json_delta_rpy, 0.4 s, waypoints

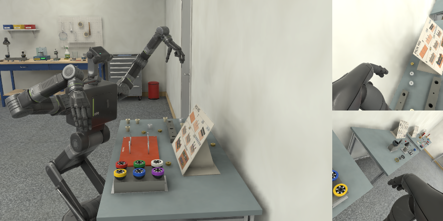R 472 -430 323, 0 0 -100, 88 -47 0, 96, tips 15 -12 123, 21 106 124, 4 106 125, -13 107 122, -28 104 102. L 299 479 494, 2 -6 -100, -100 -6 -1, 96, tips 15 12 123, 24 -105 124, 6 -106 125, -10 -40 66, -22 -39 60. Base. Camera 1460 -1210 706, -57 78 -26, 81 59 -1

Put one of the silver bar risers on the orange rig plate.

{"right": {"position": {"x": -0.2, "y": 0.4, "z": -0.1}}, "left": {"position": {"x": 27.9, "y": 81.5, "z": -105.3}, "rotation": {"roll": -13.3, "pitch": -0.6, "yaw": 10.3}, "thumb": {"thumb_x": -0.1, "thumb_y": -0.3, "thumb_z": 0.1}, "index": {"index_x": 0.1, "index_y": -0.1, "index_z": 0.0}, "middle": {"middle_x": 0.1, "middle_y": 0.0, "middle_z": 0.0}, "ring": {"ring_x": 0.0, "ring_y": 0.0, "ring_z": -0.2}, "little": {"little_x": 0.2, "little_y": 0.0, "little_z": 0.0}}, "base": {"forward": 0.0, "left": 0.1, "turn_left": 0.0}}
